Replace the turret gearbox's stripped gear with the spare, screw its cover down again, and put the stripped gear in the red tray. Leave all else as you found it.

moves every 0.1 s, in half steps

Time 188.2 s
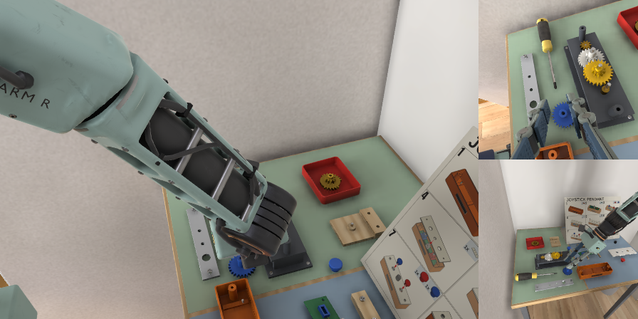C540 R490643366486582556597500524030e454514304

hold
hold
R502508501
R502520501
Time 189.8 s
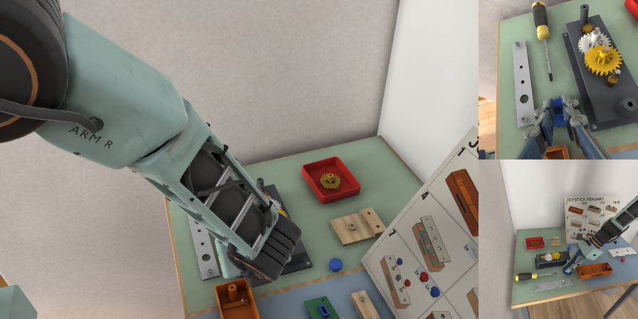C540 R491654366485582556597500526014e463521304

hold
hold
hold
R500494500
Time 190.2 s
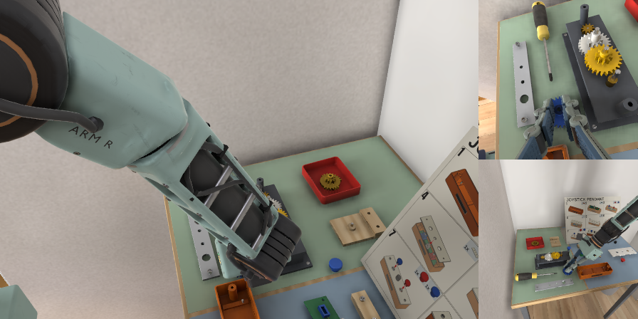C540 R491654366485582556597500526014e463521304

R500486500
R498472499
R498460499
R500460500
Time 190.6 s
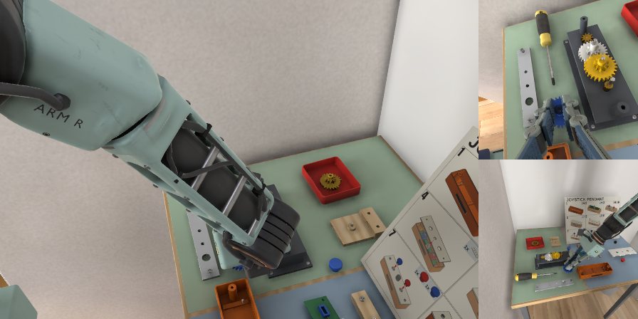C540 R491647366485582556597500525014e458517304

R500468500
R499484502
hold
R500500500500500500500
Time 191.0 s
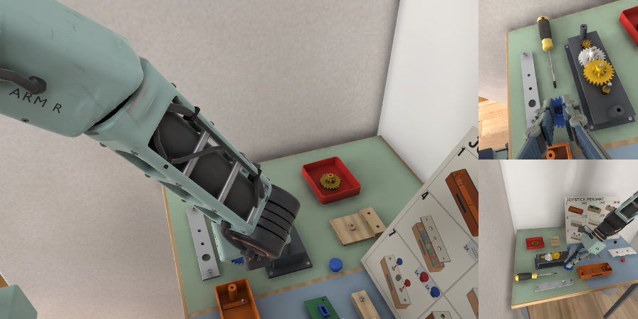C540 R491644366485582556597500526014e455515304

R500500500
R500498500
R505490504500502500500
R513480507500504500500
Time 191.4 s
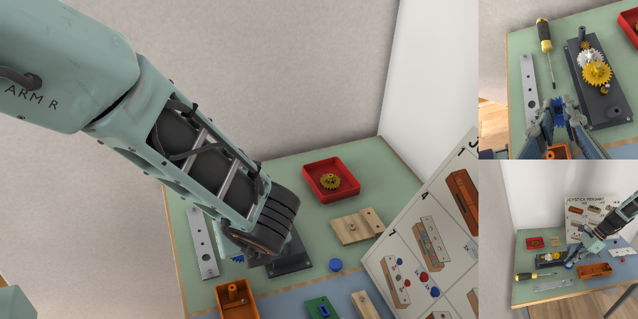C540 R491643366486582556597500525014e455515304

R525466513500506500500
R536458517500508500500
R545462522498510499500
R552470527500512500500
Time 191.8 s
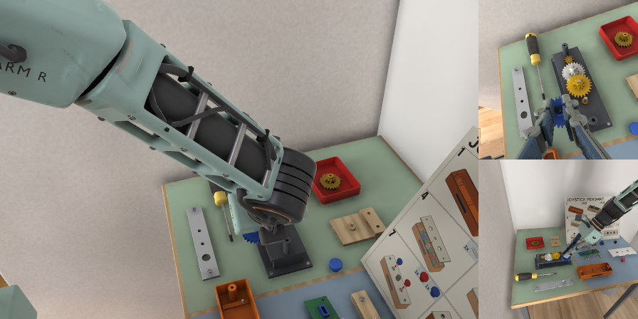C540 R500635370490582556598500518014e452513306

R553486525500510500500
R543498521502508501500
R530502517503506499500
R518502508501504498500
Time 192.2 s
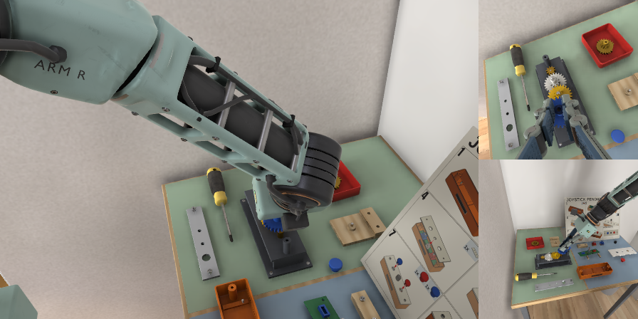C540 R508634374492582557599501513014e455516308

R509500505
hold
hold
hold
R500506500
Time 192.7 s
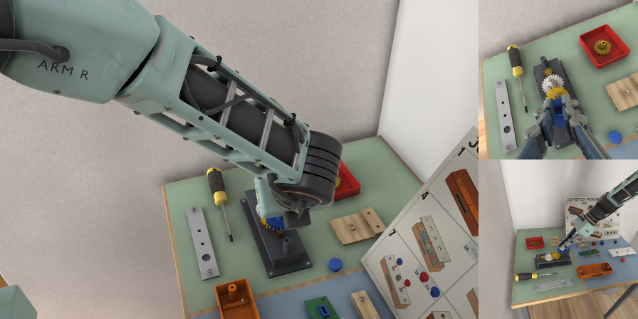C540 R509634375493582557599500512014e456516308

R500510500
R500512500
R500510500
R500506500
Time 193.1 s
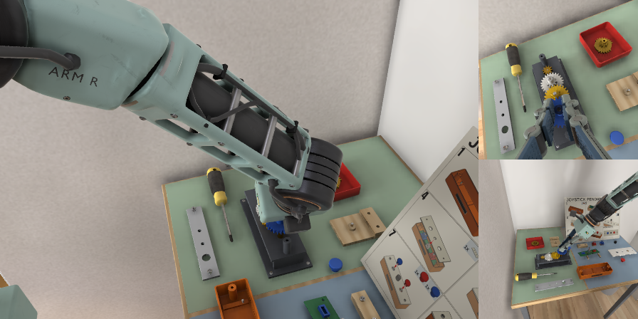C540 R509636375493582557599500513014e457517309

hold
hold
R500506500
R500514500
R500518500
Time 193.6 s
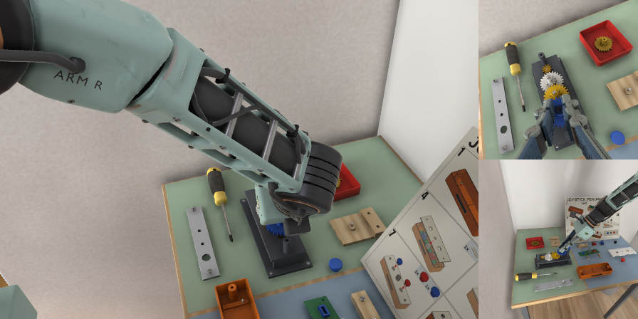C540 R509638375493582557599500512014e458518309

R500518500
R500516500
R500512500
hold
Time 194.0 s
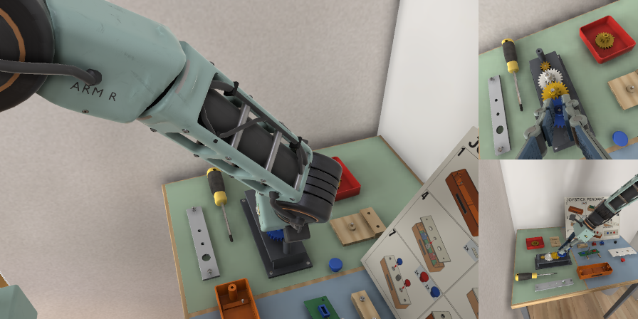C540 R509641375493582557599500513014e460519309

hold
hold
R500502500500500500518
hold
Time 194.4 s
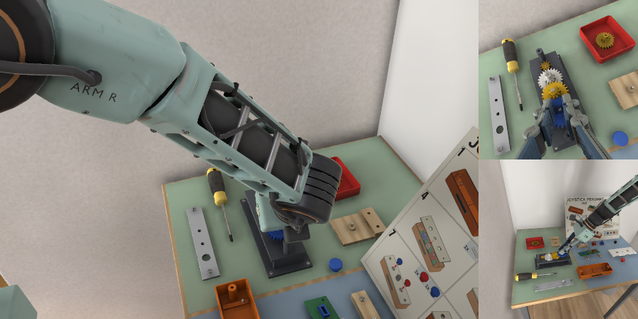C540 R509641375493582557599500513020e460519309

hold
hold
R501496498
R501490498
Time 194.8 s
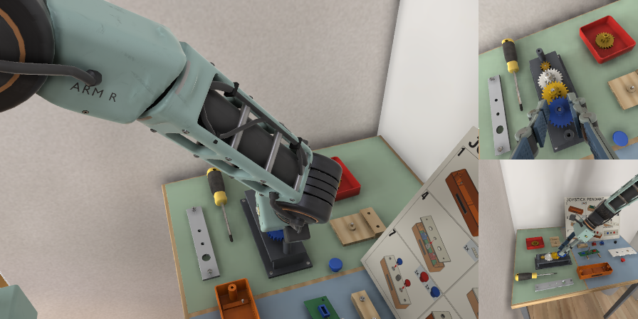C540 R509641374493582557599500513032e460519309

R498484499
R490474503
R480468504500498500518
R458472506500496500500
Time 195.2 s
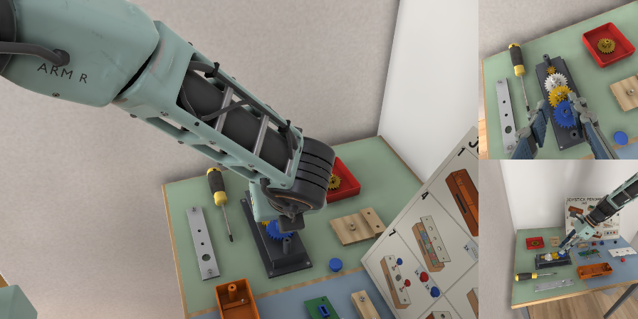C540 R506635375493582557599500513038e456516308

R435482511500494500500
R416492515500492500500
R407502516499492502500
R406516514499492502500
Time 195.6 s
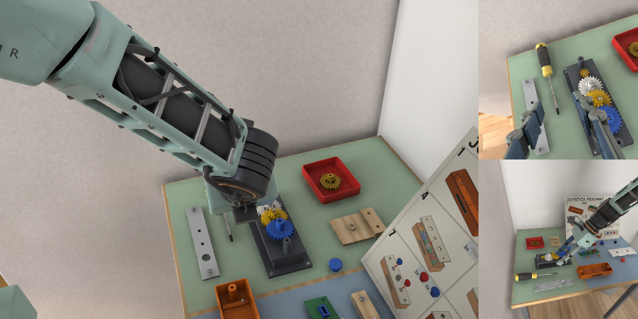C540 R487634379489582557598500518050e447511308

R415530513500492500500
R430542512500492500500
R444548508499492502500
R462540506
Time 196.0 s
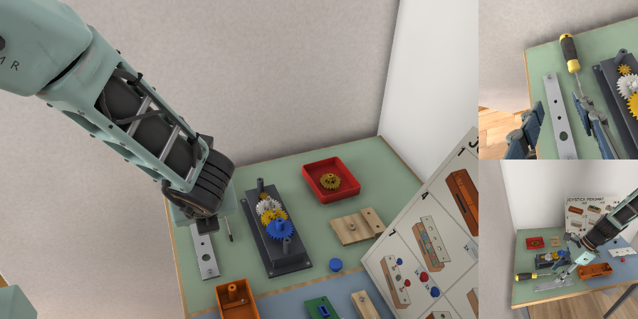C540 R473643381486582556597500524050e448511309

R478526503500498500500
R489512500
hold
hold
R502508501
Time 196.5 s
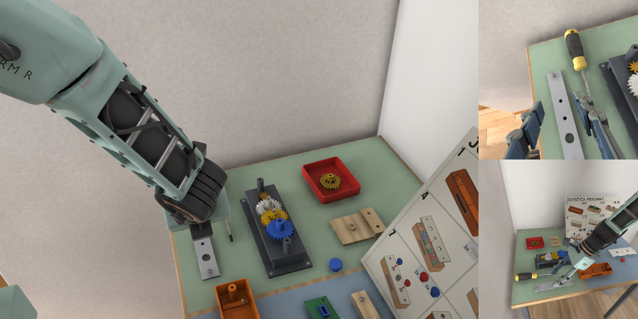C540 R471646381486582556597500524050e450512309

R502518501
R500532500
R500540500
R500538500
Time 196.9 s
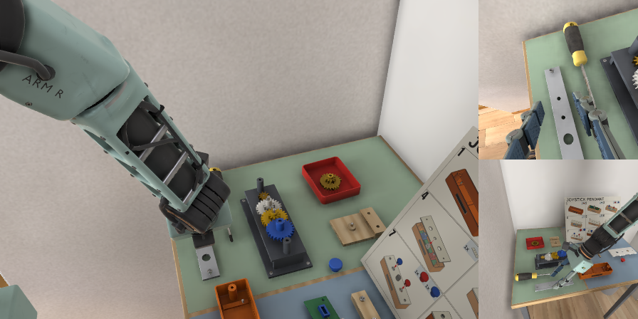C540 R471652381486582555597500524050e456516310

R500530500
R502520501
R500510500
R500504500
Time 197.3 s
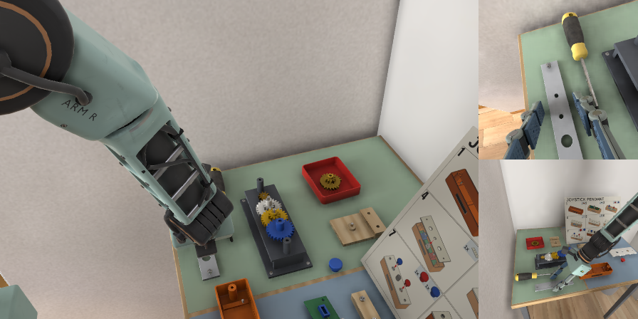C540 R471657381486582556597500524050e460520310

hold
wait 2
R500500500500500500465
hold
hold
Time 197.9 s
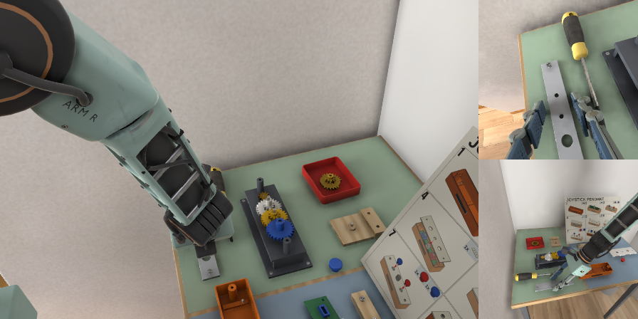C540 R471657381486582556597500524039e461520310

hold
hold
hold
R500498500
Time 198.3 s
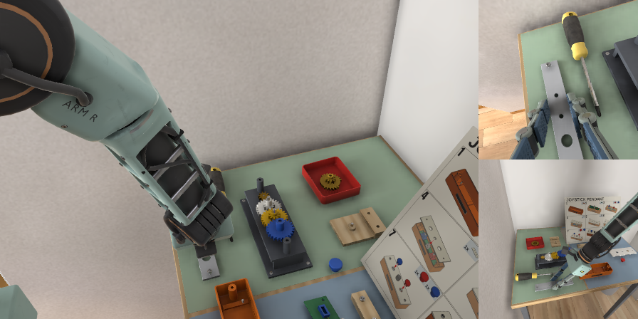C540 R471657381486582556597500524031e461520310

R500494500
R500482500
R500468500
R498452499
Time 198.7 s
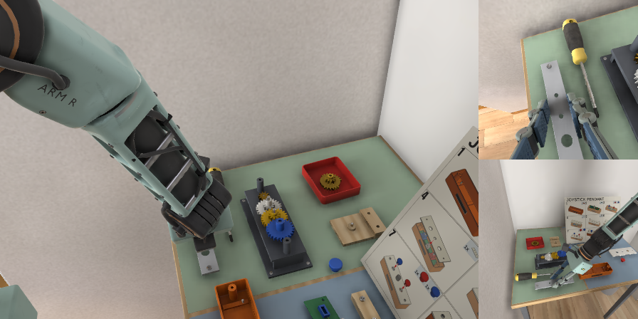C540 R471652381486582556597500524031e457517310

R498440499
R498436499
R500438500
R500446500
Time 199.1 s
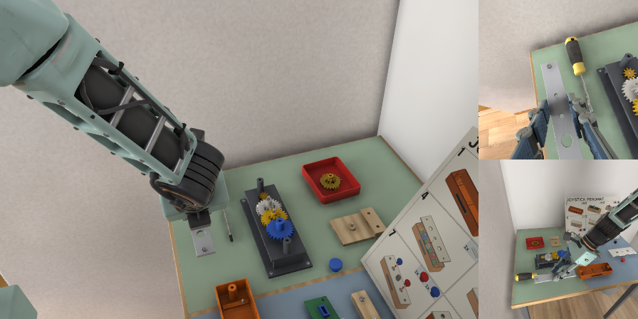C540 R471638381486582556597500524031e444509309

R500462500
R500480500
hold
R502498501
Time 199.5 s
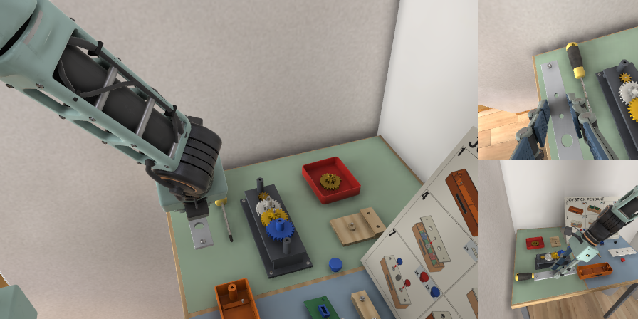C540 R471634381486582556597500524031e439507308

hold
hold
hold
R508500503
R520500503
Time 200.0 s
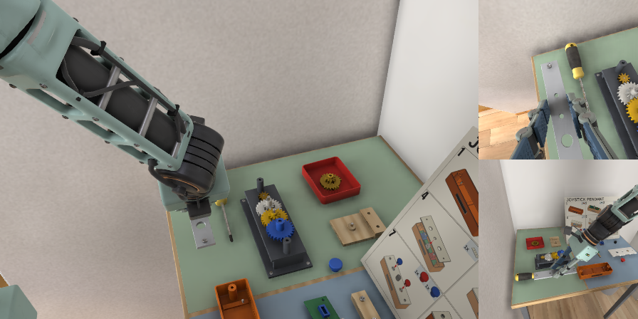C540 R472634382486582556597500524031e440507308

R539500505
R553500506
R569500509
R577500510
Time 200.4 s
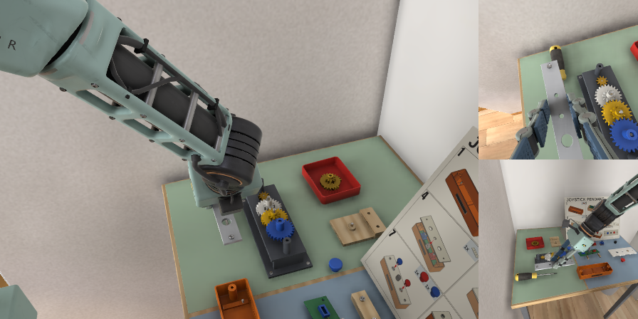C540 R485634383486582555597500524031e446510310

R579500511501502498500
R575502509
R564502510
R559506508
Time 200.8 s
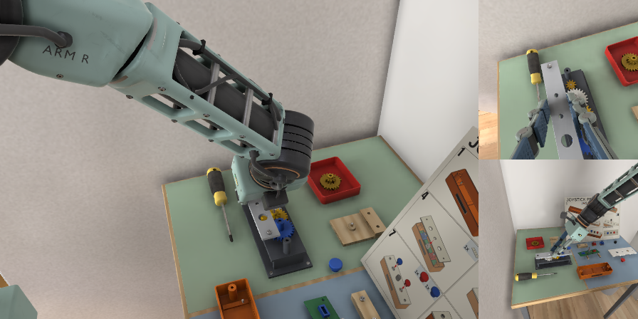C540 R499634384486582555597500524031e454516312

R545508505
R530508504
R516506501
R508504501500502500500
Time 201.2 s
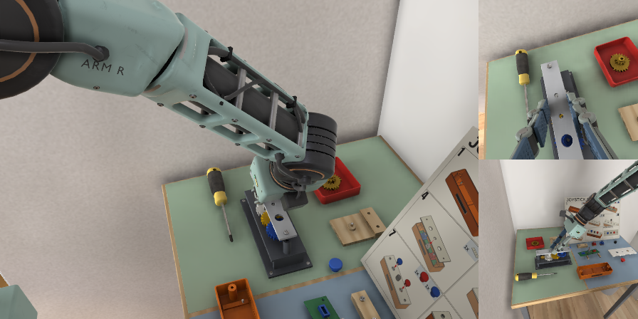C540 R506636385487582556597500524031e459520314

hold
hold
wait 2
R500502500
R500504500
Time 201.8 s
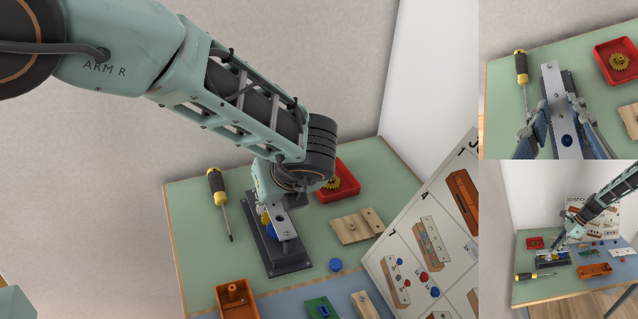C540 R506637385487582556597500523031e459520314

R500506500
hold
R500504500
hold
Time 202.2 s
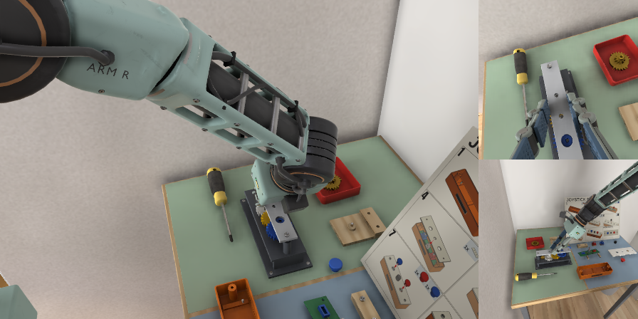C540 R506638385487582556597500523031e460520314

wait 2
R500502500
R500504500
R500508500
R500510500
